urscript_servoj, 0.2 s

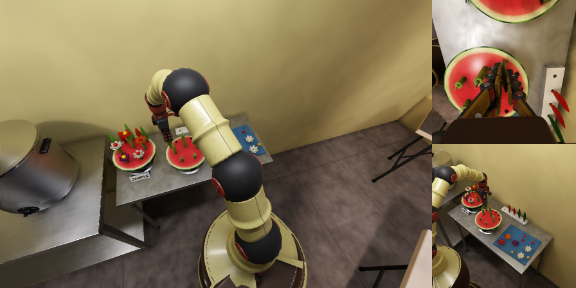R joints 2 32 23 76 1 49 -72, 700 -16 195, -1 1 -100, 94 -33 -1, 6. Torso joints 299. Camera 40 147 982, 47 -36 -80, -60 -80 0
servoj([0.0283, 0.5536, 0.4055, 1.3233, 0.0107, 0.8598, -1.2646])
rq_move(243)
set_torso([0.299])

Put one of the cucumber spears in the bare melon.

servoj([0.0272, 0.5551, 0.4040, 1.3211, 0.0079, 0.8623, -1.2619])
rq_move(223)
